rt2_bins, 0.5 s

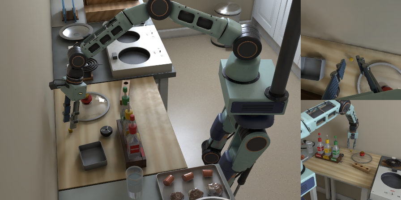R 720 127 921, 19 18 -96, 65 -76 -2, 42. Base. Camera 378 1264 1972, 1 -77 -64, -100 -1 0

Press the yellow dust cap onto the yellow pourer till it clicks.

0 127 128 118 128 128 128 178 128 128 128
